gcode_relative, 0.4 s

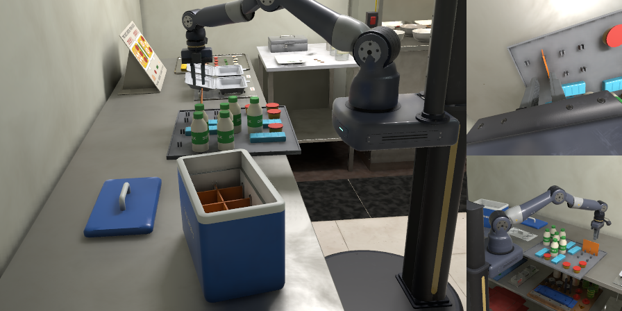R 591 -395 144, 0 0 -100, -100 3 0, 22. Base. Camera 548 1459 629, -4 -92 -39, -100 6 -4

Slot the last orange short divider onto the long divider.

G91 G1 X-3.0 Y3.2 Z-21.5
